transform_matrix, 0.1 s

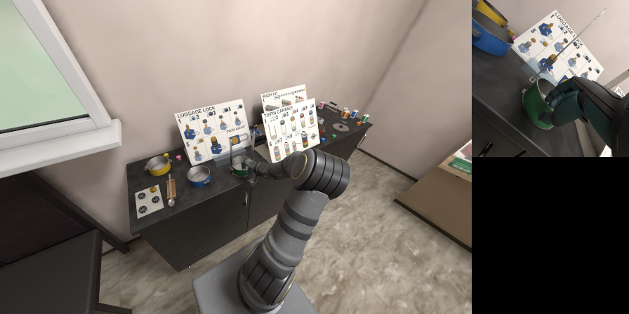R 476 -209 49, 37 3 -93, 93 -1 37, 22, tips 13 22 104, 17 57 105, 4 56 105. Base. Head -30 42. Camera 12 116 654, 64 -37 -67, -50 -87 0
matrix: -0.005 0.930 0.369 0.476 1.000 -0.005 0.027 -0.209 0.028 0.369 -0.929 0.049; gripper: 0.022; thumb: 0.013 0.022 0.104; index: 0.017 0.057 0.105; middle: 0.004 0.056 0.105
base: 0.000 0.000 0.000
head: -0.523 0.734

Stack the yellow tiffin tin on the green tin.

matrix: -0.040 0.937 0.347 0.466 0.999 0.029 0.038 -0.198 0.025 0.348 -0.937 0.090; gripper: 0.023; thumb: 0.013 0.021 0.104; index: 0.018 0.057 0.106; middle: 0.003 0.057 0.105
